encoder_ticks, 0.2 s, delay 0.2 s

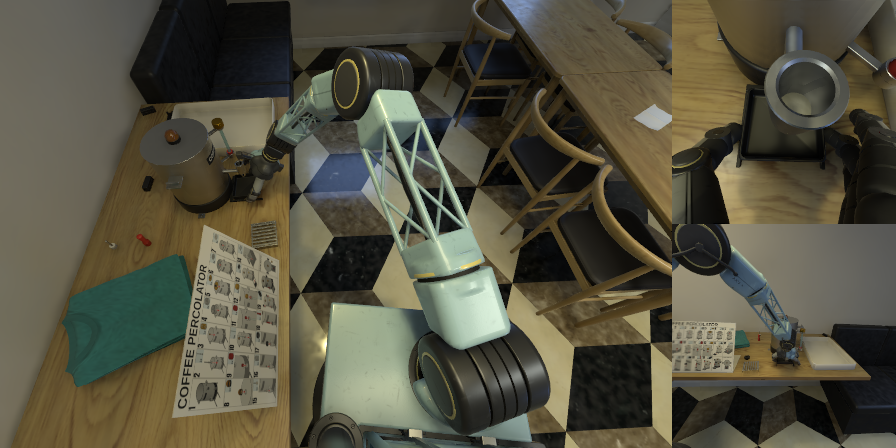R joints -21 67 21 79 30 25 -9, 684 592 29, -6 56 -83, 99 16 4, 109, tips 0 -67 176, 30 94 177, 0 64 178, -30 97 176. Torso joints 571. Base. Camera 7 209 925, 50 4 -86, 8 -100 0
1806,2808,2288,2952,2388,2328,1950,109,0,-67,176,30,94,177,0,64,178,-30,97,176,571,0,0,2048

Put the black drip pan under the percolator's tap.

1807,2812,2287,2946,2388,2339,1952,148,0,-88,178,30,119,162,0,89,179,-30,115,165,570,0,0,2048
